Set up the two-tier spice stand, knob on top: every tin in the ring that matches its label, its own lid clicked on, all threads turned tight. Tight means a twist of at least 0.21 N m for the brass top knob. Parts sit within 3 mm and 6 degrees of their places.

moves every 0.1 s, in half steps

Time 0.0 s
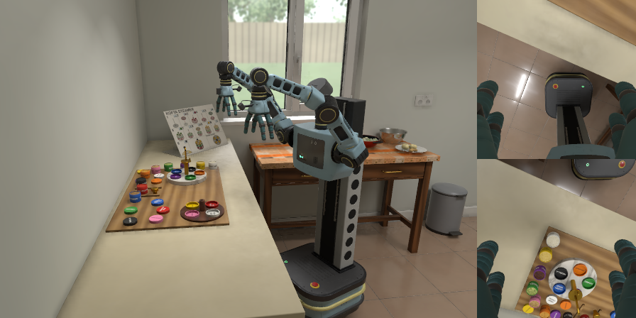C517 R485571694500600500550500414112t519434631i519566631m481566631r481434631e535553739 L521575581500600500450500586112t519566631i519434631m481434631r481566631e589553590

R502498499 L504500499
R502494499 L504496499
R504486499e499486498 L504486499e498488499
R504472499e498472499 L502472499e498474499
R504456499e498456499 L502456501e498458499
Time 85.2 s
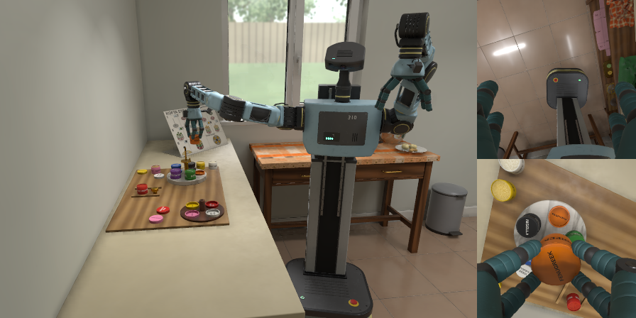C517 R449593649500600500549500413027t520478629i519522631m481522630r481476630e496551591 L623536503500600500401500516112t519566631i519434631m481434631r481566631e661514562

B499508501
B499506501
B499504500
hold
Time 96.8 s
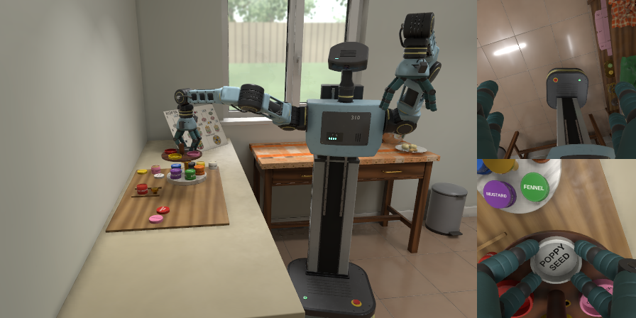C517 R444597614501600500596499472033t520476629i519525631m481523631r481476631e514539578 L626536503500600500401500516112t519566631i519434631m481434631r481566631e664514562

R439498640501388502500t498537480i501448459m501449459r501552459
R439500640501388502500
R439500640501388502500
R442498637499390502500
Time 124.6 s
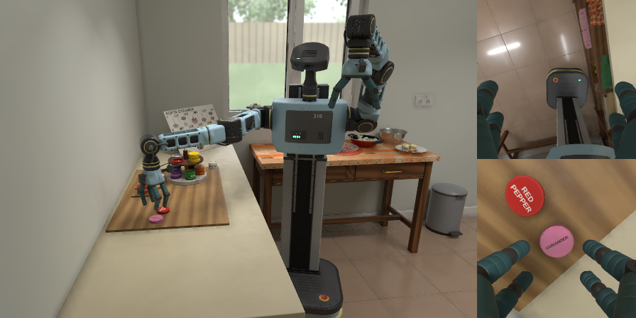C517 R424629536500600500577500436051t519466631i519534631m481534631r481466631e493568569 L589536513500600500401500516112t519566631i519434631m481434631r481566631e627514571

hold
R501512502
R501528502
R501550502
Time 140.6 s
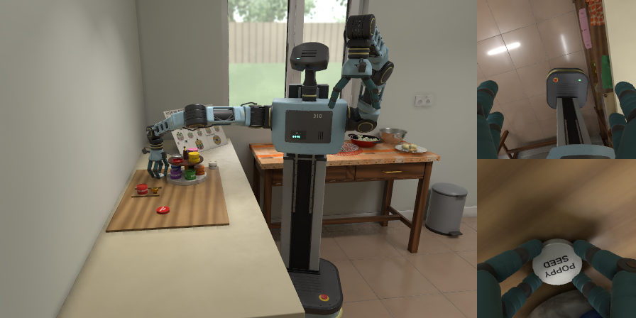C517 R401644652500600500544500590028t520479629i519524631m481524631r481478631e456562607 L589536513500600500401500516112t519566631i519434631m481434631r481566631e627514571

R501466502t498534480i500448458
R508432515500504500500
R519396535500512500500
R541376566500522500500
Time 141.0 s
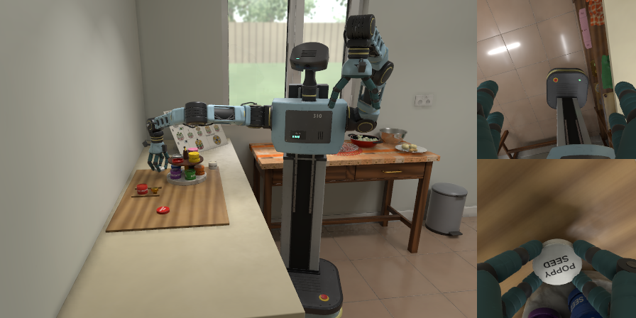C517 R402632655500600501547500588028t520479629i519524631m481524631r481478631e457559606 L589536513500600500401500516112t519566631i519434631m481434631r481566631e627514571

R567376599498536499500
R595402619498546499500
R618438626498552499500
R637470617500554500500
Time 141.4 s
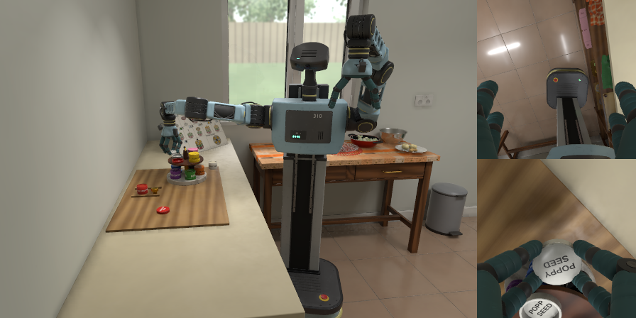C517 R417618673499600500567501574028t520479629i519524631m481524631r481478631e457554608 L590536513500600500401500516112t519566631i519434631m481434631r481566631e627514571

R654488603501556498500
R668496580501558498500e494506513
R679498558501558498500
R677500536501554498500
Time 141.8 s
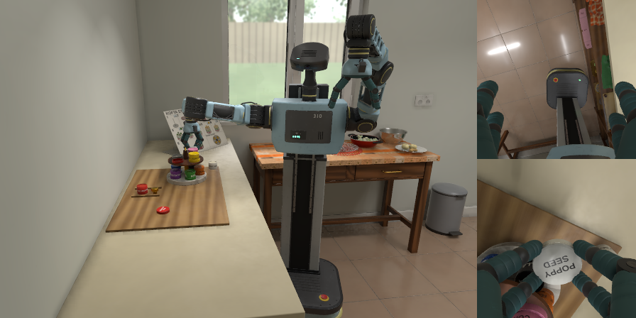C517 R443617685499600500587501550028t520479629i519524631m481524631r481478631e456554611 L589536513500600500401500516112t519566631i519434631m481434631r481566631e627514571

R663504518501550498500
R634514505501540498500
R594528498501528496500
R557532498499518496500
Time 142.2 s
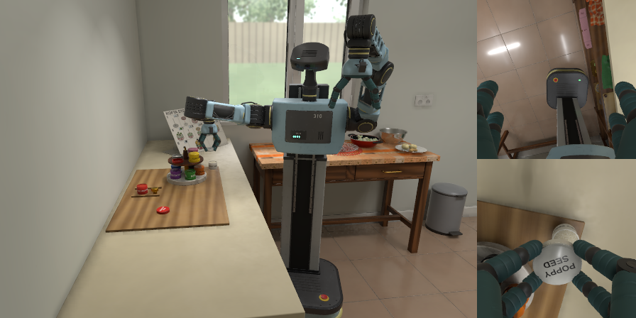C517 R463620686499600500595501531028t520479629i519524631m481524631r481478631e456554611 L590536513500600500401500516112t519566631i519434631m481434631r481566631e627514571

R529524500
hold
hold
R504500501500500500500
hold
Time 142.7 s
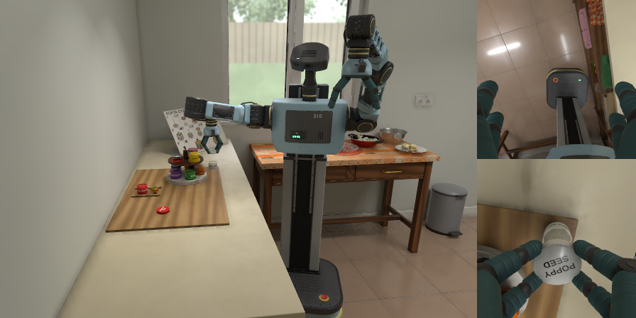C517 R465622686500600500596500528028t520479629i519524631m481524631r481478631e456554612 L589536513500600500401500516112t519566631i519434631m481434631r481566631e627514571

R502502501t499534481m501448458r501550459
R502510501
R502524501
R502540501
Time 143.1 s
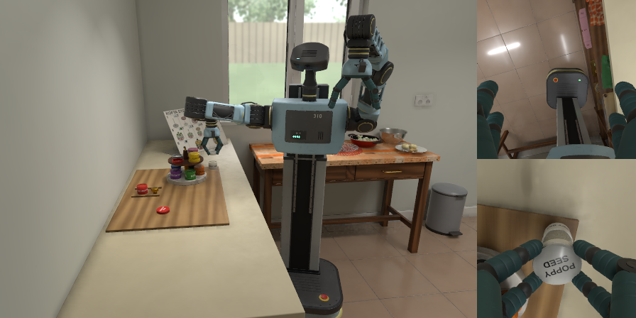C517 R465624686500600500596500528028t520480629i519524631m481524631r481478630e456554612 L589536513500600500401500516112t519566631i519434631m481434631r481566631e627514571

R502554501
R501554502
R503546503
R502534501
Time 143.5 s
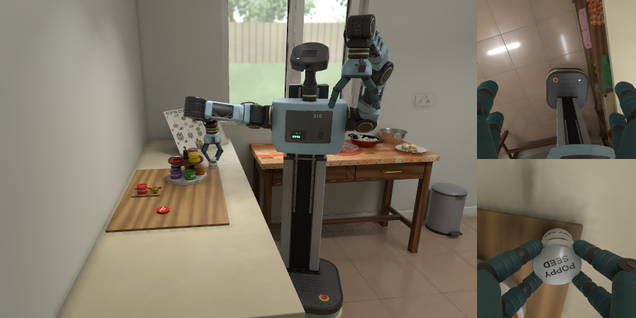C517 R465633686500600500596500528028t520480629i519524631m481524631r481478630e455554614 L589536513500600500401500516112t519566631i519434631m481434631r481566631e627514571

R502524501i501448457m501448457r501550459
R502518501t498533482i501448457m501448458r501550459
R501516502
R501518502
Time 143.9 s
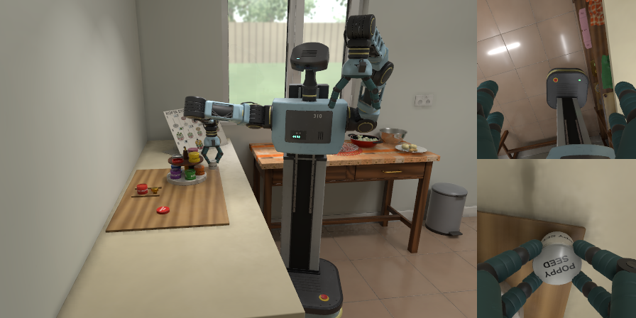C517 R465636686500600500596500528028t520479629i519523631m481524631r481478630e455554616 L590536513500600500401500516112t519566631i519434631m481434631r481566631e627514571

R501522502i501448457m501448458r501550459
R501522502i501448457m501448458r501550459
R501522502i501448457m501448458r501551459
Ri501448457m501448458r501551459
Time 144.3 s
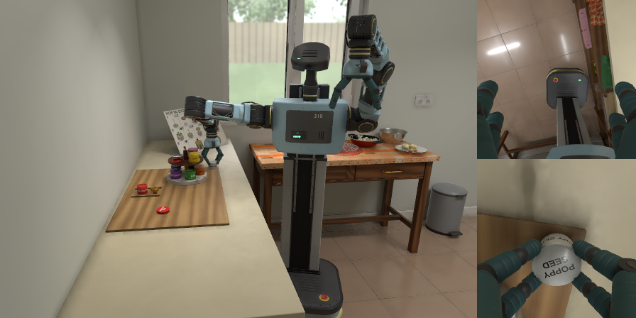C517 R466637686500600500596500528028t520479629i519523630m481523630r481477630e454555616 L590536512500600500401500516112t519566631i519434631m481434631r481566631e627514571

R499520502t498535479i500449459m500449459
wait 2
R500506500
R502494501
R502474501
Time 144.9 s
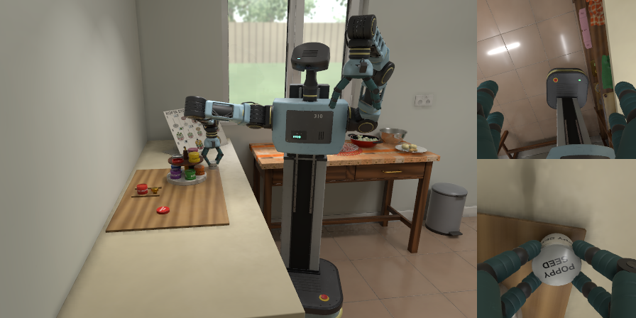C517 R466637686500600500596500528028t519478629i519523630m481523630r481477631e454555616 L590536513500600500401500516112t519566631i519434631m481434631r481566631e627514571

R499452502
R491414502501496502500
R474384503501488502500e509500467
R439366503500474500500e508500471
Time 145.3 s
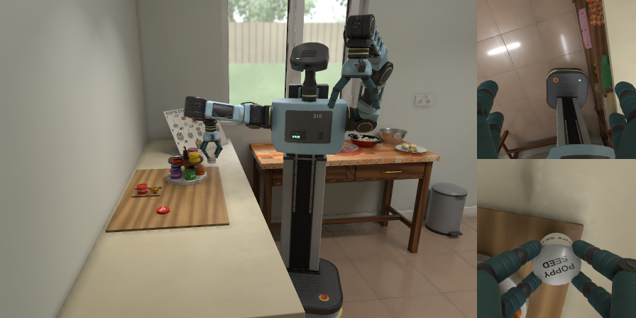C517 R464626686499600500595500530028t519478629i519523630m481523630r481477631e456554613 L590536513500600500401500516112t519566631i519434631m481434631r481566631e627514571

R401360498500462500500
R370364481498450499500
R356376458498442499500
R361408425500436500500
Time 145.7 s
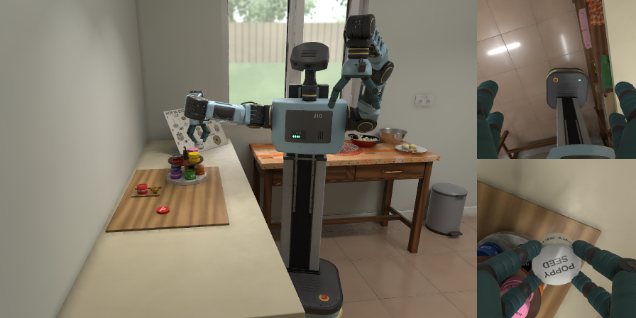C517 R445605684500600500585500552028t519478629i519523630m481523630r481477631e457553609 L589536513500600500401500516112t519566631i519434631m481434631r481566631e627514571

R379444394500436500500
R406472371499438502500
R433488366499442502500e546496422
R460494386499452502500
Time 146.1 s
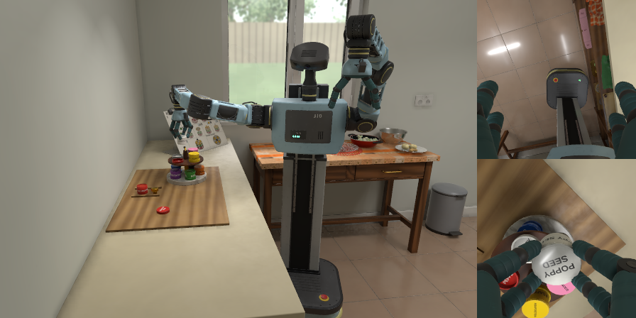C517 R428598666500600501562499578028t519478629i519523630m481523630r481477631e463551598 L589536513500600500401500516112t519566631i519434631m481434631r481566631e627514571

R478498417498466501500
R491498454498480499500
R498500479
hold
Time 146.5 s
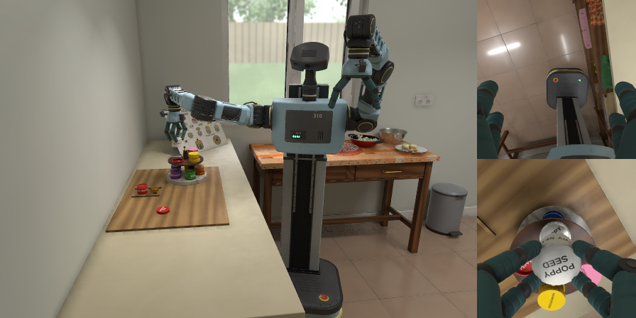C517 R425598655500600501550499587028t519478629i519523630m481523630r481477631e467551592 L589536513500600500401500516112t519566631i519434631m481434631r481566631e627513571

hold
R502498501
hold
R501502502
R503512503499500502500
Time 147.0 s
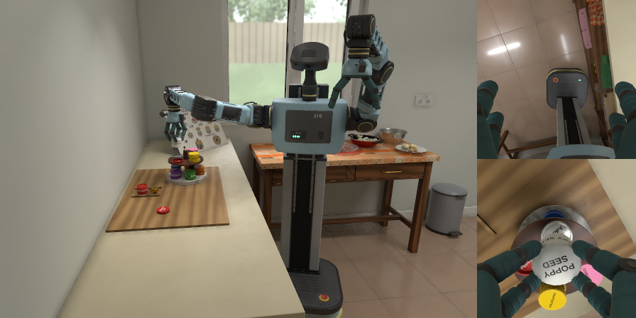C517 R425598655500600500550500587028t519478629i519523630m481523630r481477631e467551592 L589536513500600500401500516112t519566631i519434631m481434631r481566631e627514571

R504526501
R504542501
R504546501
R504542501
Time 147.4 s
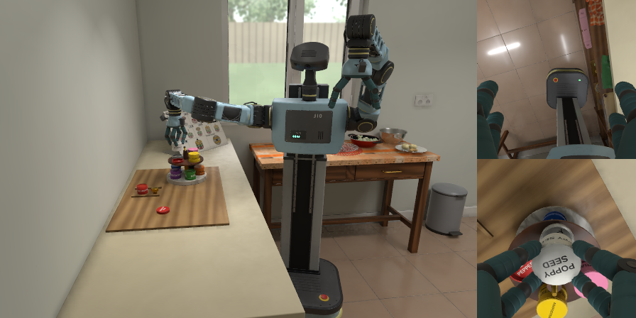C517 R425604655500600500549500587028t519478629i519523630m481523630r481477631e467552591 L589536513500600500401500516112t519566631i519434631m481434631r481566631e627514571

R502534501
R501526502
R502520501
R503516503
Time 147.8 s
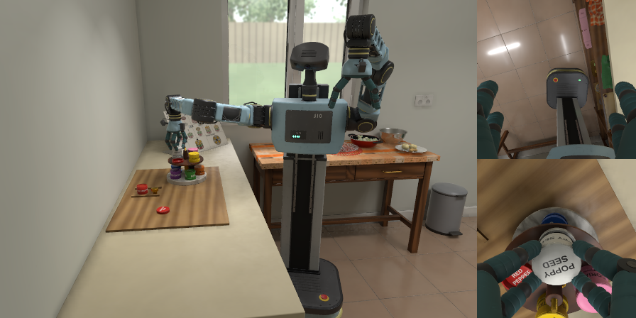C517 R425609655500600500549500587028t519478629i519523630m481523630r481477631e467553591 L589536513500600500401500516112t519566631i519434631m481434631r481566631e627514571

R504514501
R502512501
R502510501
hold
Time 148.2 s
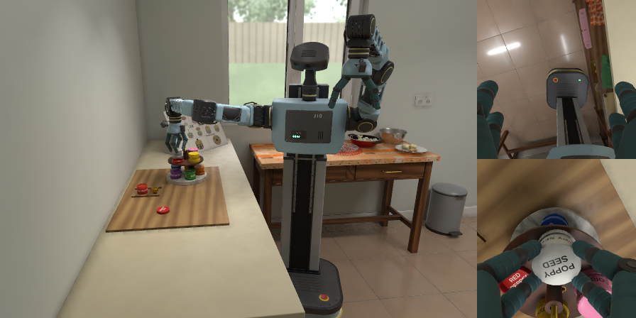C517 R425611655500600500549500587028t519478629i519523630m481523630r481477631e467554591 L589536513500600500401500516112t519566631i519434631m481434631r481566631e627514571

hold
hold
Rt499528486i500457473m500457473r500543473
Rt500510496i500483494m500483494r500517494
Rt500499500i500501500m500501500r500499500
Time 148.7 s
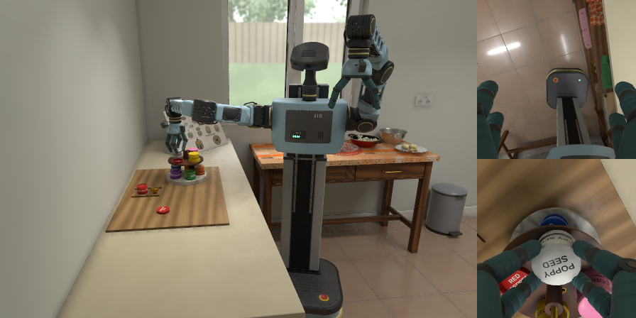C517 R425612655500600500550500587029t520478629i519523630m481523630r481476631e467554591 L589536513500600500401500516112t519566631i519434631m481434631r481566631e627514571

Rt500497500i500503500m500503500r500497500
Rt500496500i500505500m500505500r500496500
Rt499491501i500509500m500509500r500491500
Rt499489501i500509500m500509500r500491500
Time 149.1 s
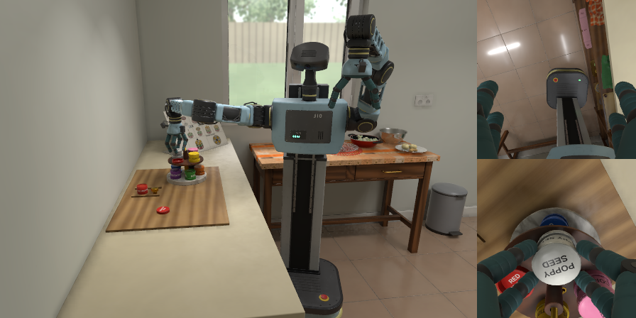C517 R425612655500600500550500587040t520473630i519528631m481529631r481472631e467554591 L589536513500600500401500516112t519566631i519434631m481434631r481566631e627514571

Rt499493501i500506500m500506500r500494500
Ri500502500m500502500r500498500
Rt500501500
R501496502
R499478504500502500500
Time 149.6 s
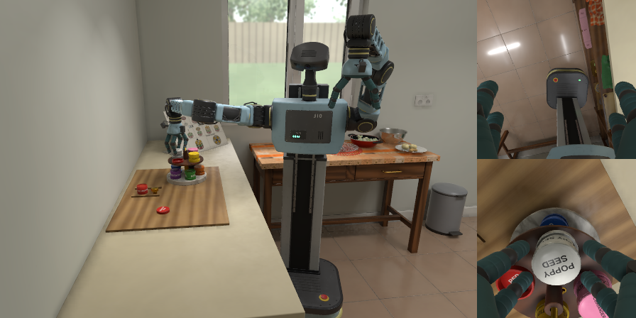C517 R425611655500600500549500587051t519466631i519534631m481534631r481466631e467554591 L589536513500600500401500516112t519566631i519434631m481434631r481566631e627514571

R493456502500506500500
R478440483500518500500
R465436456498532499500
R468452408498548499500e529506465
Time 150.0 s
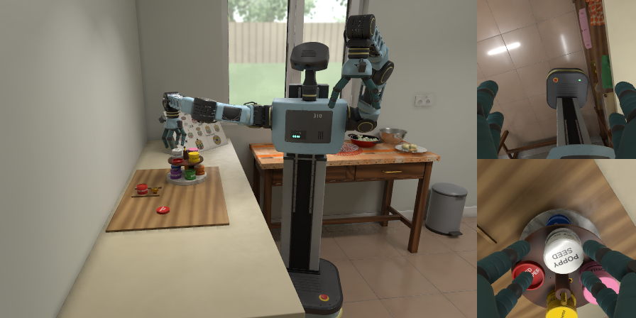C517 R422604652500600500557500582051t519467630i519534631m481534631r481466631e467552591 L590536513500600500401500516112t519566631i519434631m481434631r481566631e627514571

R483472366500562500500
R499488337500570500500
R511496324500576500500
R518498322498578501500
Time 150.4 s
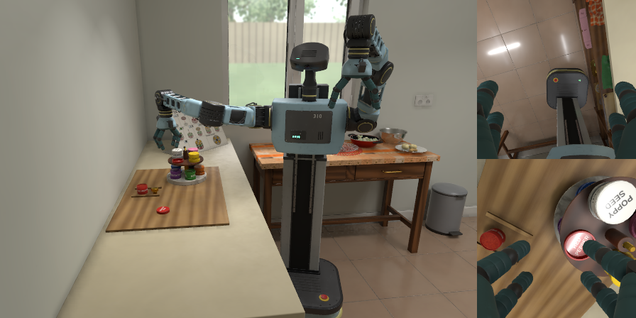C517 R419600628500600501582500557051t519467630i519534631m481534631r481466631e477555580 L589536513500600500401500516112t519566631i519434631m481434631r481566631e627514571

R522498321498578501500
R524500322498578499500
R525502320498576499500
R526512318498576499500
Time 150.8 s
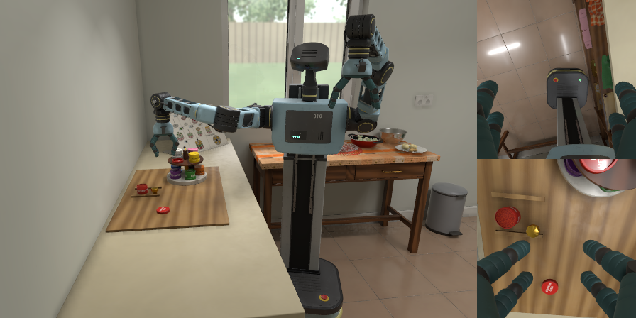C517 R422600599499600501599500516051t519467630i519534631m481534631r481466631e492558570 L589536513500600500401500516112t519566631i519434631m481434631r481566631e627514571

R525526320496576499500
R524558322496576501500
R520590331498574501500
R517616355498562499500
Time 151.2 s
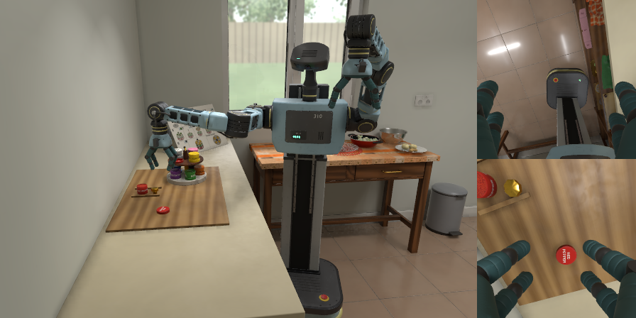C517 R425608570500600501597501474051t519467630i519534631m481534631r481466631e501563567 L590536513500600500401500516112t519566631i519434631m481434631r481566631e627514571

R512624387498548499500
R508610429496530501500
R504584466496516501500
R503552488
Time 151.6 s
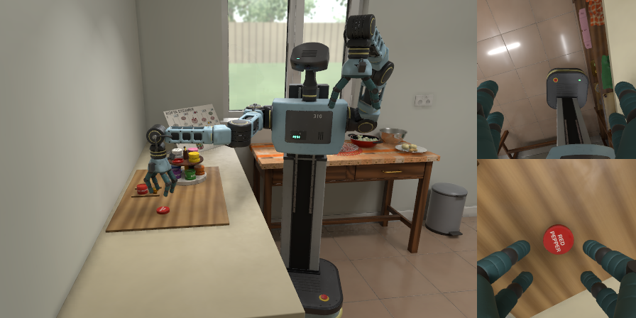C517 R426626555500600501589500454051t519467630i519534631m481534631r481466631e502571566 L589536513500600500401500516112t519566631i519434631m481434631r481566631e627514571

hold
hold
hold
hold
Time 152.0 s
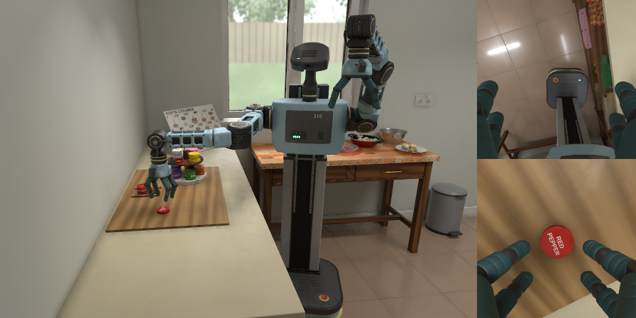C517 R426629555500600500589500454051t519467630i519534631m481534631r481466631e502573566 L589536513500600500401500516112t519566631i519434631m481434631r481566631e627514571

hold
R501512502
R501526502
R502550501
R502564501
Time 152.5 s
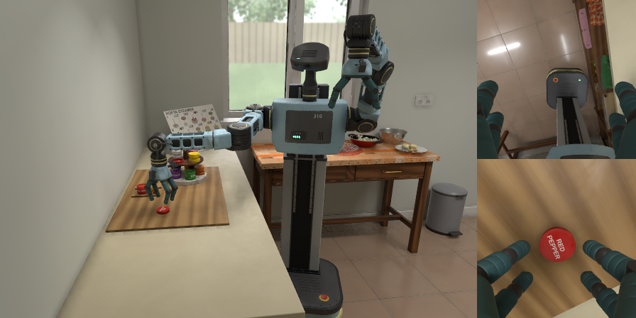C517 R426633555500600500589500454051t519467630i519534631m481534631r481466631e502574567 L590536513500600500401500516112t519566631i519434631m481434631r481566631e627514571

R502564501
R501552502
R501532502
hold
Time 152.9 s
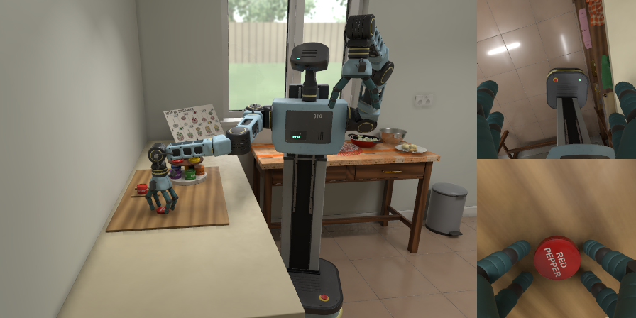C517 R426643555500600500589500454051t519467630i519534631m481534631r481466631e501579567 L589536513500600500401500516112t519566631i519434631m481434631r481566631e627514571

R503504503
hold
hold
hold
Rt500511500i500488500m500488500r500512500
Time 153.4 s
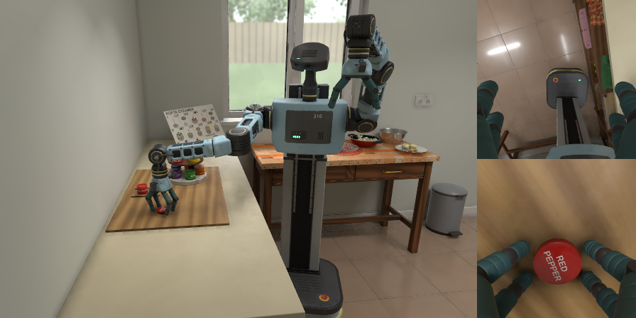C517 R426644555500600500589500454051t519467630i519534631m481534631r481466631e501579567 L589536513500600500401500516112t519566631i519434631m481434631r481566631e627514571

hold
Rt500512500i500488500m500488500r500512500
Rt500507500i500489500m500489500r500511500
Rt500514495i500478492m500478492r500522492
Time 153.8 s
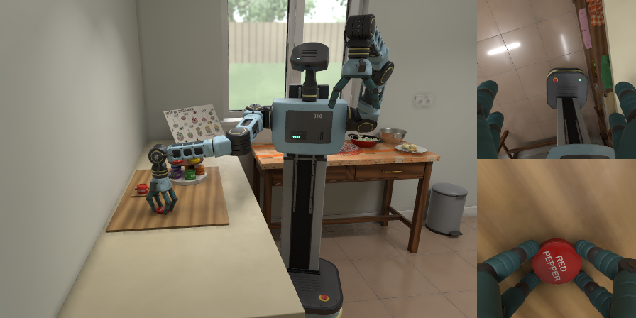C517 R426643555500600500589500454033t519476631i519526632m481526632r481475632e501579567 L589536513500600500401500516112t519566631i519434631m481434631r481566631e627514571

Rt500528486i500457475m500457475r500542475
Rt499538476i500447457m500447457r500553457
Rt499536478i500448458m500448458r500552458
R501486502t498535480r500551459
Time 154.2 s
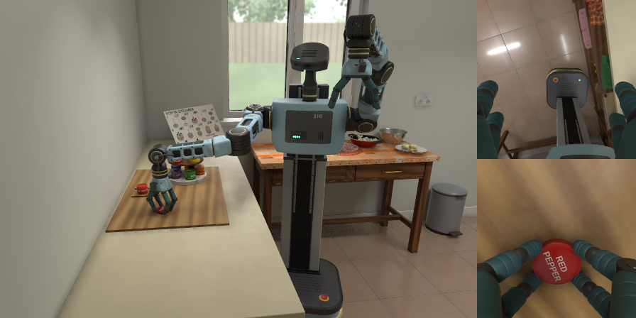C517 R426643555500600500589500454028t520479629i519523631m481523631r481477631e501579567 L589536513500600500401500516112t519566631i519434631m481434631r481566631e627514571

R501464504
R491430518t498534480
R474394540
R450386573
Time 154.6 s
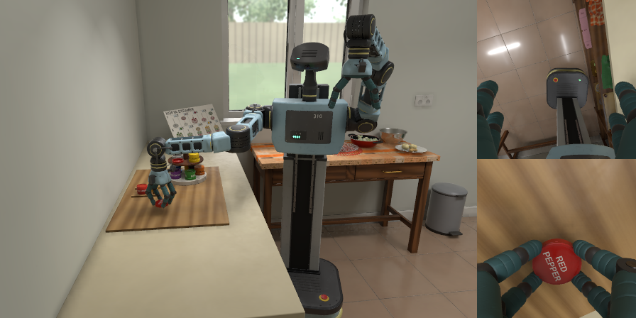C517 R425634557500600500589500454028t520479629i519523631m481523631r481477631e501575567 L589536513500600500401500516112t519566631i519434631m481434631r481566631e627514571

R427406608
R409438634
R398468650
R395486653
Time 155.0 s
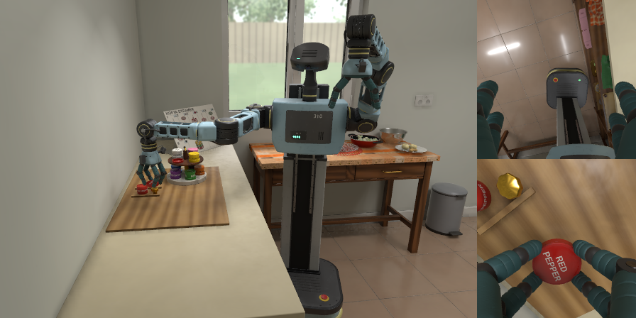C517 R411622576500600500589499454028t520479629i519523631m481523631r481477631e487569572 L590536513500600500401500516112t519566631i519434631m481434631r481566631e627514571

R398494650
R413496629
R436498600
R458498565
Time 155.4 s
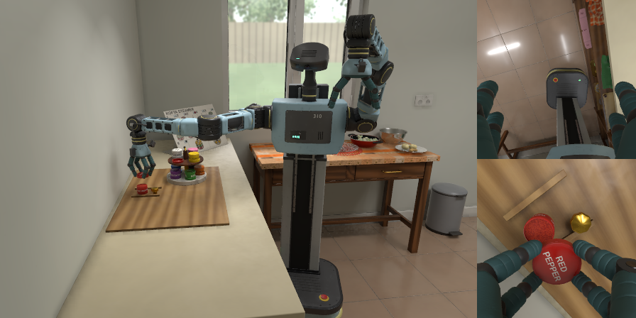C517 R396622598501600500589499454028t520479629i519523631m481523631r481477631e471568584 L589536513500600500401500516112t519566631i519434631m481434631r481566631e627514571

R479498536
hold
hold
hold
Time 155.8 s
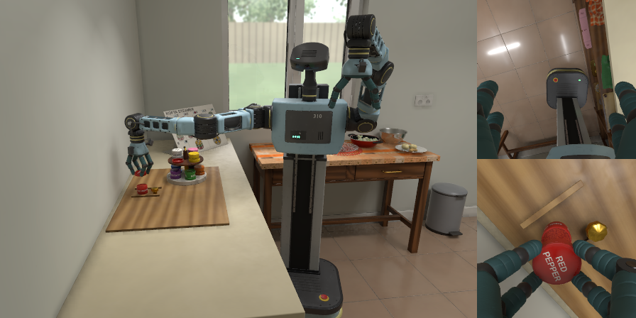C517 R393622602500600500589500454028t520479629i519523631m481523631r481477631e468568587 L590536513500600500401500516112t519566631i519434631m481434631r481566631e627514571

hold
R502510501
R502524501499502502500
R504542501e500530500
R504554501e502534501
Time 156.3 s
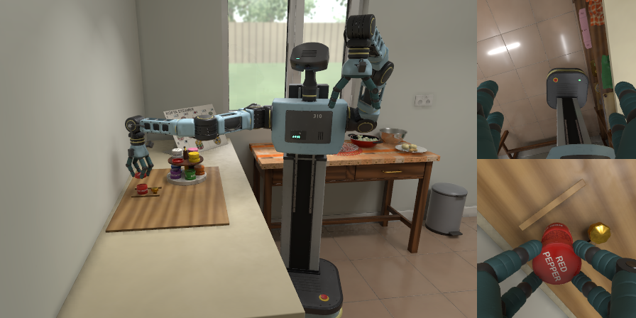C517 R393625602500600500588500453028t520479629i519523631m481523631r481477631e468570587 L589536513500600500401500516112t519566631i519434631m481434631r481566631e627514571

R501552502
R501544502500500500500t498534481m501449458r501551459
R501532502
R504524501
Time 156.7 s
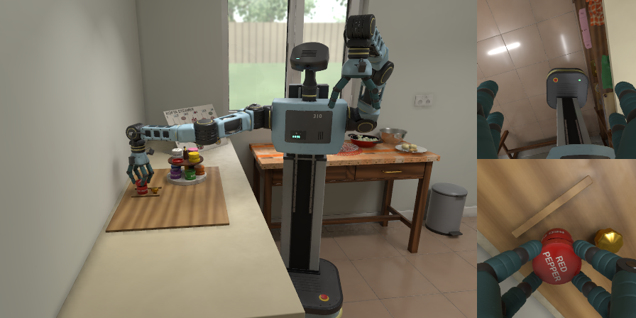C517 R393633602500600500588500453028t520479629i519523631m481523631r481477631e468574588 L589536513500600500401500516112t519566631i519434631m481434631r481566631e627514571

R504518501
R502516501
R502520501
R499524502
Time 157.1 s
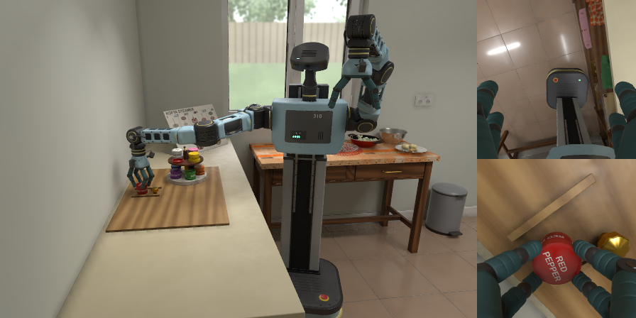C517 R393637602500600500588500453028t520479629i519523631m481523631r481477631e468576588 L590536513500600500401500516112t519566631i519434631m481434631r481566631e627514571

R499526502
R498530501
R498530501t499535479i500449459m500449459
hold
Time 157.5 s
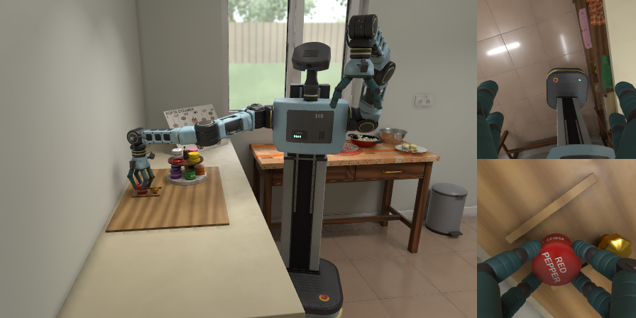C517 R393637602499600500588501453028t520478629i519523630m481522630r481477631e468577589 L591536513500600500401500516112t519566631i519434631m481434631r481566631e627514571

hold
hold
R500510500
R502492501
R502472501
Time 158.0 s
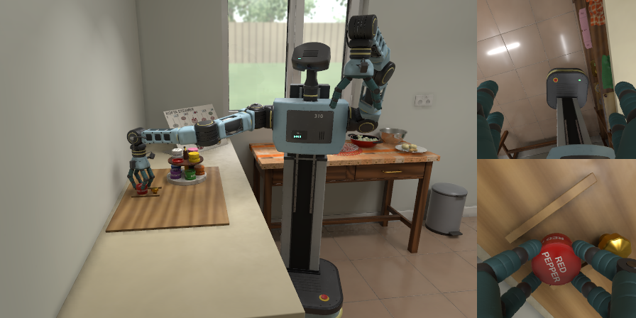C517 R393637602499600499588500453028t520479629i519523630m481522630r481477631e468576588 L590536513500600500401500516112t519566631i519434631m481434631r481566631e627514571

R503446503
R515406513
R532374528500502500500
R559356555500506500500
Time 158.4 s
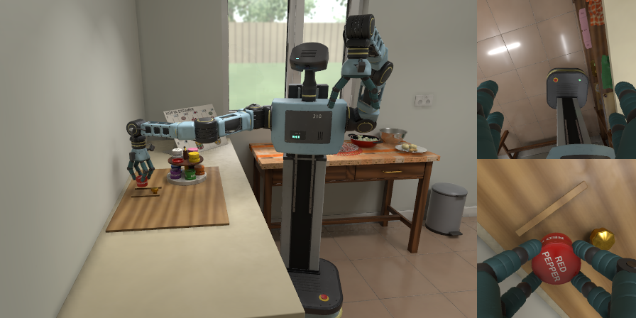C517 R395625603500600500588500453028t520479629i519523630m481522630r481477631e470571586 L589536513500600500401500516112t519566631i519434631m481434631r481566631e627514571

R583352580500510500500
R607362604500514500500e541434466
R622380617500514500500e541418474
R628418620501514498500e534428483
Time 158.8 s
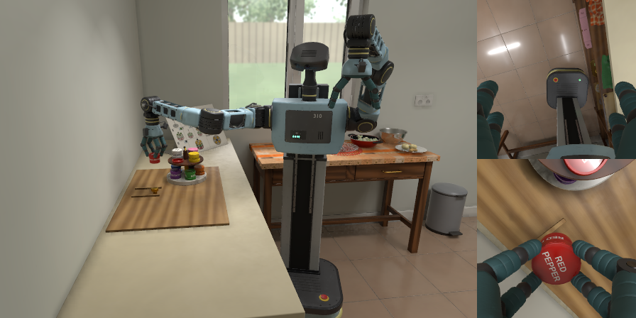C517 R409603618498600500585502447028t520479629i519523630m481522630r481477631e476560580 L589536513500600500401500516112t519566631i519434631m481434631r481566631e627513571

R623454615501514496500
R598482593501512496500
R570494566
R541498539
